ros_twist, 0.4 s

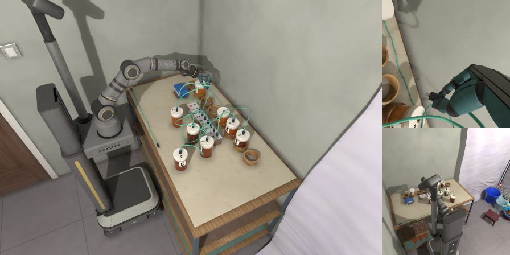R 699 -14 256, 20 -48 -85, 97 20 12, 3, tips 16 28 105, 15 48 106, 6 38 52. Base. Camera 73 -1075 1187, 30 62 -73, 90 -43 0

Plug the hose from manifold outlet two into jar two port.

twist: {linear: {x: 0.081, y: -0.149, z: -0.061}, angular: {x: -0.50, y: 0.13, z: 0.26}}
gripper: {position: 0.000}
thumb: {thumb_x: 0.000, thumb_y: 0.000, thumb_z: 0.000}
index: {index_x: 0.000, index_y: 0.000, index_z: 0.000}
middle: {middle_x: 0.000, middle_y: 0.000, middle_z: 0.000}
cmd_vel: {linear: {x: 0.000, y: 0.000}, angular: {z: 0.000}}
